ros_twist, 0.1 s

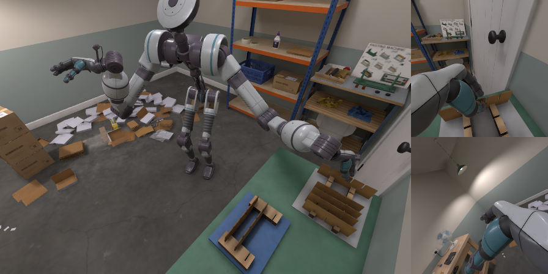R 611 -407 442, 92 -33 -22, -33 -94 7, 119, tips 21 -14 152, 30 130 154, 6 130 155. L 432 965 81, 19 46 -87, 92 -39 0, 15, tips 21 -40 153, 30 -76 155, 5 -76 154. Base. Camera 1141 563 793, -68 -29 -67, -37 93 -3

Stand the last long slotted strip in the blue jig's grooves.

right_twist: {linear: {x: 0.000, y: 0.000, z: 0.000}, angular: {x: 0.00, y: 0.00, z: 0.00}}
right_gripper: {position: 0.119}
right_thumb: {thumb_x: 0.000, thumb_y: 0.000, thumb_z: 0.000}
right_index: {index_x: 0.000, index_y: 0.000, index_z: 0.000}
right_middle: {middle_x: 0.000, middle_y: 0.000, middle_z: 0.000}
left_twist: {linear: {x: -0.003, y: 0.001, z: -0.043}, angular: {x: 0.00, y: 0.00, z: 0.00}}
left_gripper: {position: 0.015}
left_thumb: {thumb_x: 0.000, thumb_y: 0.000, thumb_z: 0.000}
left_index: {index_x: 0.000, index_y: 0.000, index_z: 0.000}
left_middle: {middle_x: 0.000, middle_y: 0.000, middle_z: 0.000}
cmd_vel: {linear: {x: 0.000, y: 0.000}, angular: {z: 0.00}}
